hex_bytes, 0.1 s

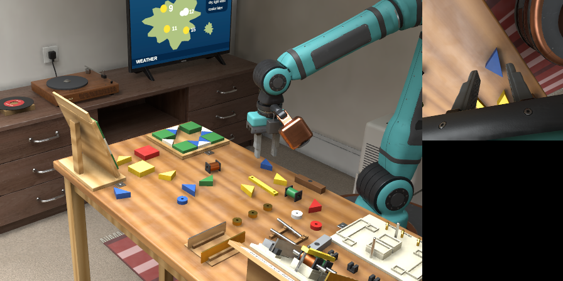R 176 653 1344, 0 100 0, 96 0 29, 41. Base. Camera 702, 1 42 91, 100 -3 0

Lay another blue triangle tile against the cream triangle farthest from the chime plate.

8037FE841800800800A19800800800
